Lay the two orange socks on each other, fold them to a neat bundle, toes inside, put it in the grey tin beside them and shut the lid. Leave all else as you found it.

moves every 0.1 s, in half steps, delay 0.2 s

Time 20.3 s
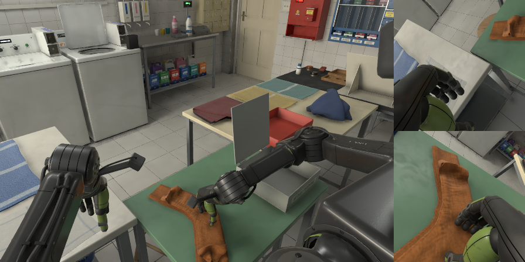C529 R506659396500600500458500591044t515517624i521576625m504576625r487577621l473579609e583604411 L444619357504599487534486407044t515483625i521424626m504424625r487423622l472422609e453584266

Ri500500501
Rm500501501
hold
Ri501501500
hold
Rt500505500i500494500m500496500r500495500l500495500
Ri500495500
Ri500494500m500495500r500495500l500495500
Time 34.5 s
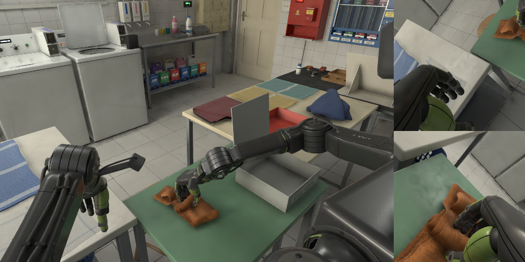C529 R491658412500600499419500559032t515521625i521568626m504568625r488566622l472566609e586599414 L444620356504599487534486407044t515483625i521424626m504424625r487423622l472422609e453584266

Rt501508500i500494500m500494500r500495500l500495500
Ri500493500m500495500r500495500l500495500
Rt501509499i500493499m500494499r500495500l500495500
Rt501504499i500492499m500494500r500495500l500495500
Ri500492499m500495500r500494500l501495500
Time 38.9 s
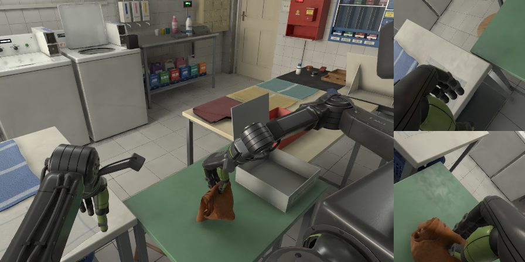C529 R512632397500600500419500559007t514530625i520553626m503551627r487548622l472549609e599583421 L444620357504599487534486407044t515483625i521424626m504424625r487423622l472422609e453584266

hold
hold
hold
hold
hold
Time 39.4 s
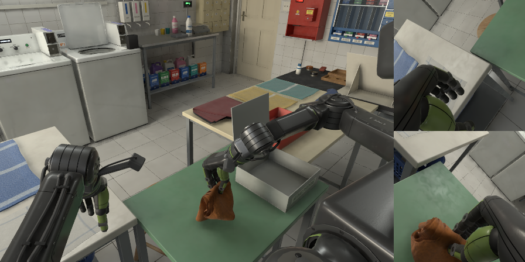C529 R512632397500600500419500559007t514530625i520553626m503551627r487548622l472549609e599583421 L444620357504599487534486407044t515483625i521424626m504424625r487423622l472422609e453584266

hold
hold
hold
hold
hold
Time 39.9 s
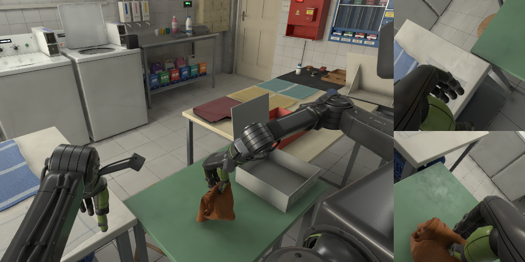C529 R512632397500600500419500559007t514530625i520553626m503551627r487548622l472549609e599583421 L444620357504599487534486407044t515483625i521424626m504424625r487423622l472422609e453584266

hold
hold
R502500499
R497516503
R488534509
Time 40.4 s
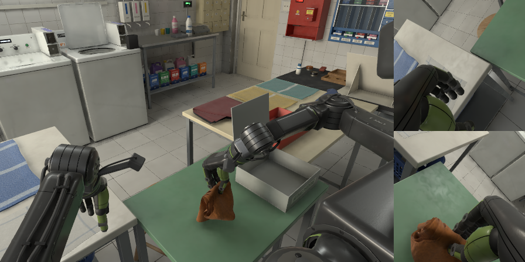C529 R512632397500600500419500559007t514530625i520553626m503551627r487548622l472549609e599583421 L444620357504599487534486407044t515483625i521424626m504424625r487423622l472422609e453584266

R481540515
R476538519
R472534520
R471530522
R471528522
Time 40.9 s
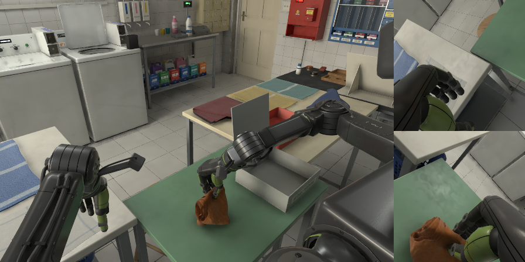C529 R507640400501600500419500559007t514530625i520553626m503551627r487548622l472549609e596588420 L444620357504599487534486407044t515483625i521424626m504424625r487423622l472422609e453584266

R473526522
R475524521
R474522519
R476520519
R479518516
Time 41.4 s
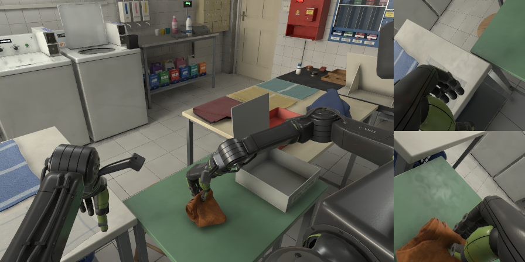C529 R498649407501600500419501559007t514530625i520553626m503552627r487548622l472549609e590593417 L444620357504599487534486407044t515483625i521424626m504424625r487423622l472422609e453584266

R490508509
hold
R502496499501502502500
hold
R504498499
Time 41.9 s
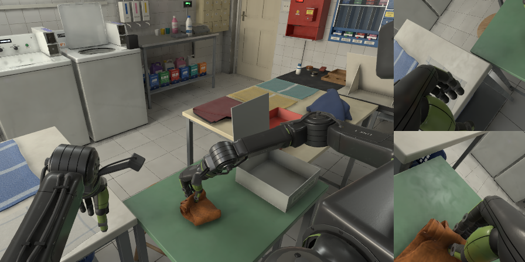C529 R494653410501600500419500559007t514530625i520553626m503552627r487548622l472549609e588595416 L444620357504599487534486407044t515483625i521424626m504424625r487423622l472422609e453584266

hold
hold
hold
R502498499
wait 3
R500496500t503521494i500491497m501495497r500504501l498504501
R499496502t501501498i501511501m500514500r499519502l496517503
R499494502t501480500i500527501m500533501r500535501l498534501
R499494502t501473499i500531499m501533499r500532499l501533499
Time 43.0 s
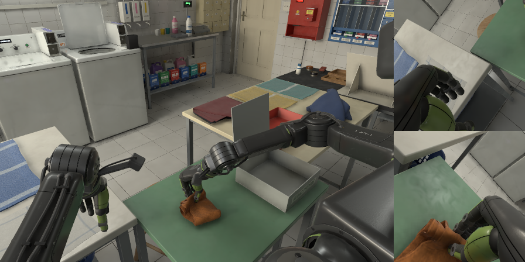C529 R493652410500600500419500559008t514530625i521554627m503553628r487551623l471551610e587595416 L444620357504599487534486407044t515483625i521424626m504424625r487423622l472422609e453584266

R499494502t501474499i499524498m501521497r502519498l504519498
R499494502t500488499i500514498m501510497r501510498l503510498
R499494502r501506499l502505499
R500492500l501505498
R500486500t500501500
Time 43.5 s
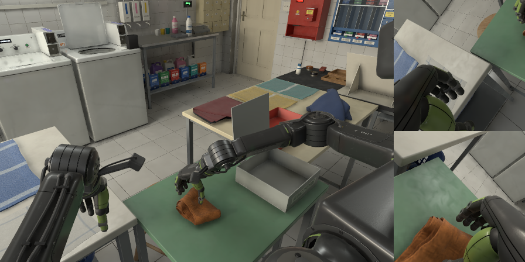C529 R492652411500600500420500559069t515504624i521588626m504588625r488587622l472588610e587594415 L444620357504599487534486407044t515483625i521424626m504424625r487423622l472422609e453584266

R500480500500502500500
R500478500500506500500l499503499
R499478498501506502500
R501478498501506502500
R501480498500506500500
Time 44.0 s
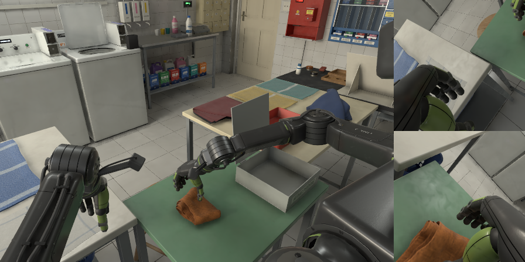C529 R492648411500600500421500562070t515504624i521590625m504589625r488590622l473588609e586592415 L444620357504599487534486407044t515483625i521424626m504424625r487423622l472422609e453584266

R501486498
R502494499
hold
hold
hold
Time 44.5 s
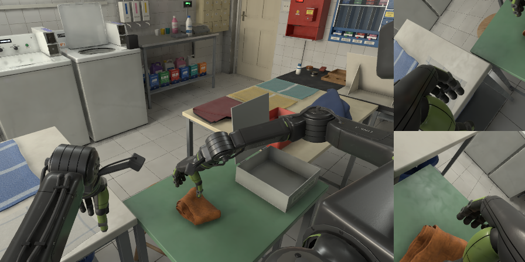C529 R491644411500600500423500564070t515504624i521590625m504589625r488590622l473589609e585590415 L444620357504599487534486407044t515483625i521424626m504424625r487423622l472422609e453584266

hold
R505508497
R510526491500502500500
R512538491
R509538494
R505536497
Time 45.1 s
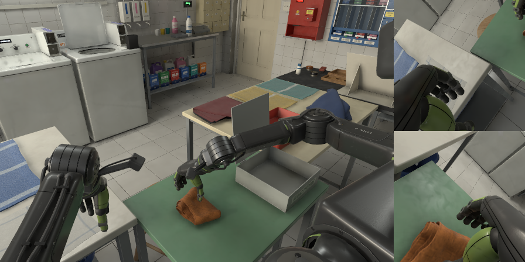C529 R493650410500600500424500565070t515504624i521590625m504589625r488590622l473589609e586593415 L444620357504599487534486407044t515483625i521424626m504424625r487423622l472422609e453584266

R504532499
R502524499
R501514498
R504506499
R504504499
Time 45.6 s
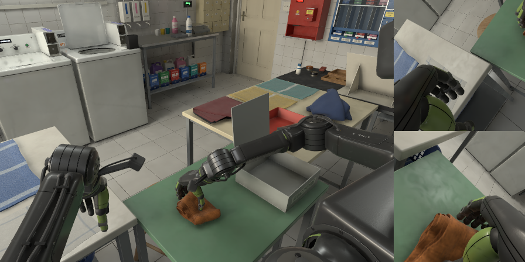C529 R493658409500600500424500565070t515504624i521590625m504589625r488590622l473589609e586597414 L444620357504599487534486407044t515483625i521424626m504424625r487423622l472422609e453584266

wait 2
R504504501
hold
Rt501499501
hold
Rt502499500
hold
Rt501503500i500495500m500495500r500495500l500497500
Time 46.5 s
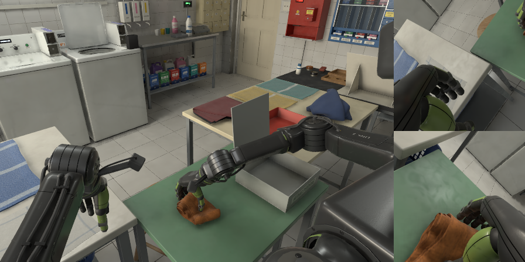C529 R493658410500600500424500565070t515504625i521590625m504589625r488590622l473589609e585597414 L444620356504599487534486407044t515483625i521424626m504424625r487423622l472422609e453584266

Rt500505500l500497500
Rt500505500i500495500m500495500
Rt500505500i500495500m500495500r500495500l499501499
Rt501505500i500495500m500495500r500495500l499503498
Rt501506500i500495500m500495500r500495500l499506498
Ri500495500m500495500r500495500l499508498
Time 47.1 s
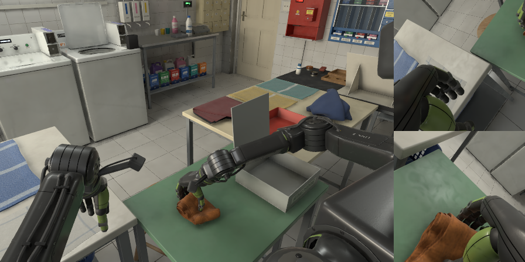C529 R493658409500600500424500564062t514506624i521584625m504583625r488584622l474583611e586597414 L444620356504599487534486407044t515483625i521424626m504424625r487423622l472422609e453584266

Rt500501500i500495500m500495500r500495500
R502504499i500495500m500495500r500495500
Ri500495500m500495500r500495500
Ri500495500m500495500r500495500
R504504501i500495500m500495500r500495500
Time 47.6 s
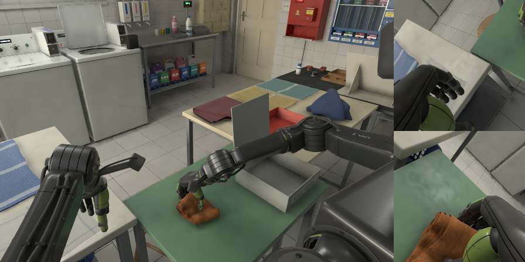C529 R493658409500600500424500565054t514507624i521576625m504576625r488576622l473590609e585597414 L444620356504599487534486407044t515483625i521424626m504424625r487423622l472422609e453584266

Ri500495500m500495500r500495500
Ri500495500m500495500r500495500
Ri500495500m500495500r500495500
Ri500494500m500495500r499495500
R504506501i500494500m500495500r499495500
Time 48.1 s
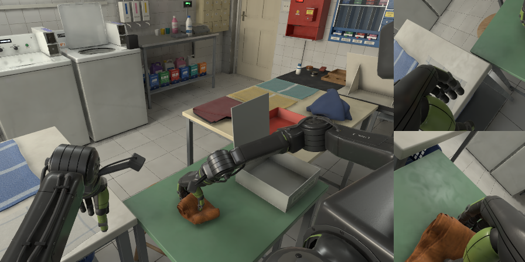C529 R493658409500600500424500565046t514507624i521568626m504568625r488568622l473590609e585597414 L444620356504599487534486407044t515483625i521424626m504424625r487423622l472422609e453584266

Ri500494500m500495500r500495500
R504504499i500494500m500495500r500494500
Ri500493500m500495500r500494500
Ri500493500m500494500r500494500
Ri500492499m500494499r500494500
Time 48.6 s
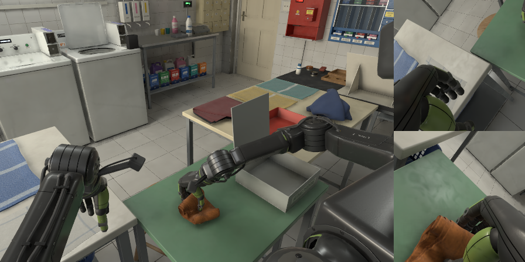C529 R493658409500600500424500565038t514507624i521560626m504560626r487560622l472590609e585597414 L444620356504599487534486407044t515483625i521424626m504424625r487423622l472422609e453584266

Ri500492499m500494500r500494500
Ri500492498m500494499r500494499
Rm500495500r500494499
Rm500494500
Rt501509500m500500499r500497500
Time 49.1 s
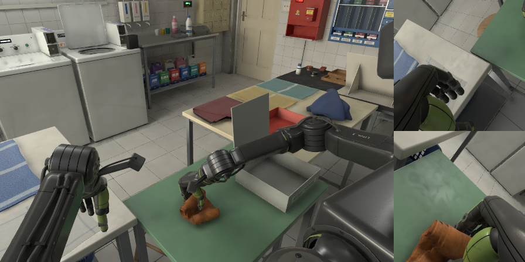C529 R493658409500600500424500565029t514506624i521550625m504552625r487551622l472590609e585597414 L444620356504599487534486407044t515483625i521424626m504424625r487423622l472422609e453584266

Rt502518499i499495498m500498498
Rt502526497i499491496m500496497
Rt502526497i499489496m500495498l500499500
Rt502523496i499490495m500494498
Ri498490496
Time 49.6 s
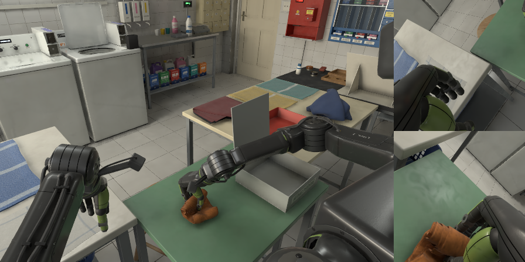C529 R493658409500600500424500564018t514514624i521547624m504548624r487547622l472590609e585597414 L444619356504599487534486407044t515483625i521424626m504424625r487423622l472422609e453584266

Rt502522496m501494498l500498500
Ri496492497
Rt502523496
Rl500499500
Rt502524495i499491496l500499500
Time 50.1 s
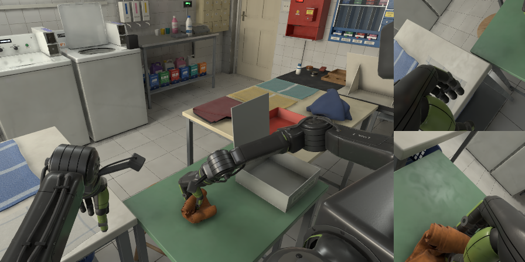C529 R493658409500600500424500565013t514517624i521545624m504546624r487547622l472587609e585597414 L444620356504599487534486407044t515483625i521424626m504424625r487423622l472422609e453584266

Rl500499500
Rl500499500
Rl500499500
R506490498l500499500
R513472494l500499500
R518458491l500499500
R522444488l500499500
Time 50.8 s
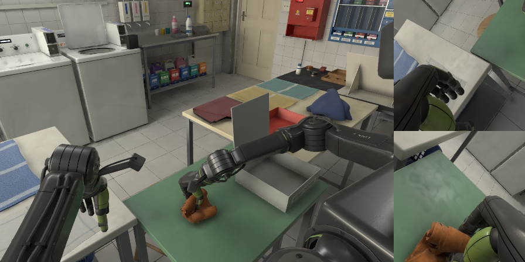C529 R493657409500600500424500564012t514519624i518545623m504545624r487547622l472585609e585597414 L444620356504599487534486407044t515483625i521424626m504424625r487423622l472422609e453584267

R528432488l500499500
R535424491
R541422497l500499500
R549426505
R561432511499502498500
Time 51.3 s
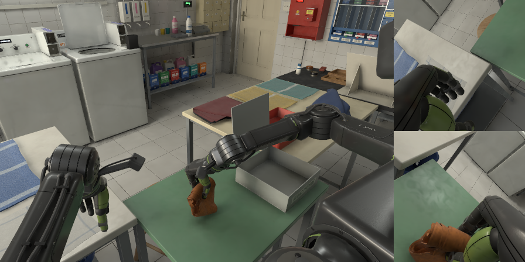C529 R499642406500600500424499565011t514519624i518545624m504546624r487547622l472583609e591588418 L444620356504599487534486407044t515483625i521424626m504424625r487423622l472422609e453584266

R573440516499504498500l500499500
R582446521498510501500
R589454530498516501500
R593462537500518500500l500499500
R595470539499518498500
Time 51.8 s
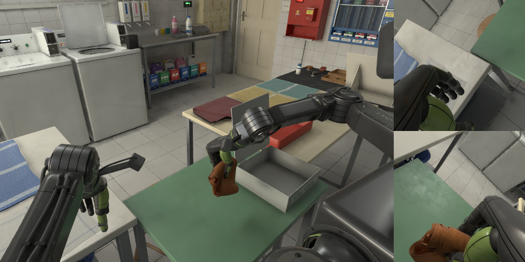C529 R519623411499600500427499569011t514519624i518545624m504546624r487547622l472582609e611577424 L444620357504599487534486407044t515483625i521424626m504424625r487423622l472422609e453584266

R595478539499514498500
R593488537500510500500l500499500
R590496534
R585498531
R583500532l500499500
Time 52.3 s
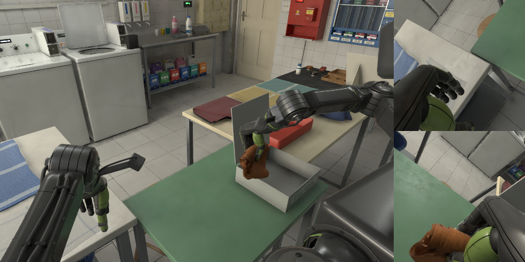C529 R544617422499600500437499578011t513519624i518545624m504546624r487547622l472580609e637576424 L444620357504599487534486407044t515483625i521424626m504424625r487423622l472422609e453584266

R583504532
R582508530
R580510528499500498500l501499500
R569510525
R551510520l500499500
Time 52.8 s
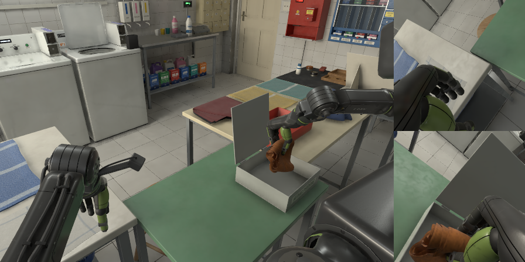C529 R567619431500600500437499578011t513519624i518545624m504546624r487547622l472579609e662579416 L444620357504599487534486407044t515483625i521424626m504424625r487423622l472422609e453584266

R530508511l500499500
R513502503
Rl500499500
hold
Rl500499500
